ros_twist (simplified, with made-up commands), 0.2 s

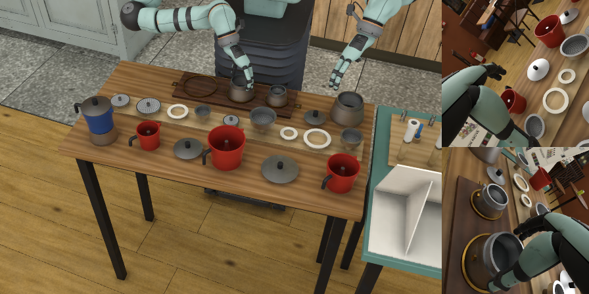R 377 15 869, 1 -1 -100, 65 76 0, 75, tips 13 -5 105, 18 83 105, 3 82 105. L 460 315 1011, 0 0 -100, -93 37 0, 81, tips 13 31 89, 18 -110 90, 3 -111 91. Base. Camera 1501 292 1788, -66 -20 -73, -28 96 -1

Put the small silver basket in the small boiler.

right_twist: {linear: {x: 0.000, y: 0.000, z: 0.000}, angular: {x: 0.00, y: 0.00, z: 0.00}}
right_gripper: {position: 0.078}
right_thumb: {thumb_x: 0.000, thumb_y: 0.000, thumb_z: 0.000}
right_index: {index_x: 0.000, index_y: 0.000, index_z: 0.000}
right_middle: {middle_x: 0.000, middle_y: 0.000, middle_z: 0.000}
left_twist: {linear: {x: 0.000, y: 0.000, z: 0.000}, angular: {x: 0.00, y: 0.00, z: 0.00}}
left_gripper: {position: 0.081}
left_thumb: {thumb_x: 0.000, thumb_y: 0.000, thumb_z: 0.000}
left_index: {index_x: 0.000, index_y: 0.000, index_z: 0.000}
left_middle: {middle_x: 0.000, middle_y: 0.000, middle_z: 0.000}
cmd_vel: {linear: {x: 0.000, y: 0.000}, angular: {z: 0.00}}
